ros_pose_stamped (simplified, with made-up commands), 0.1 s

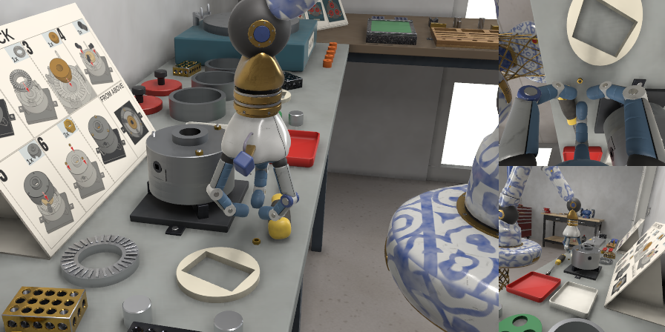R 411 92 47, 1 0 -100, 90 -44 1, 18, tips 0 -17 133, 15 8 133, -15 8 133. Base. Camera 264 733 426, 21 -88 -42, -97 -24 0
pose: {position: {x: 0.4111, y: 0.0915, z: 0.0470}, orientation: {x: 0.849, y: 0.528, z: 0.006, w: 0.003}}
gripper: {position: 0.0177}
thumb: {thumb_x: 0.0000, thumb_y: -0.0167, thumb_z: 0.1327}
index: {index_x: 0.0146, index_y: 0.0082, index_z: 0.1327}
middle: {middle_x: -0.0149, middle_y: 0.0084, middle_z: 0.1326}
base: {forward: 0.0000, left: 0.0000, turn_left: 0.000}

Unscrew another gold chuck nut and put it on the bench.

pose: {position: {x: 0.4282, y: 0.0856, z: 0.0897}, orientation: {x: 0.889, y: 0.457, z: 0.002, w: 0.001}}
gripper: {position: 0.0171}
thumb: {thumb_x: 0.0000, thumb_y: -0.0173, thumb_z: 0.1325}
index: {index_x: 0.0144, index_y: 0.0079, index_z: 0.1328}
middle: {middle_x: -0.0147, middle_y: 0.0082, middle_z: 0.1321}
base: {forward: 0.0000, left: -0.0002, turn_left: 0.000}
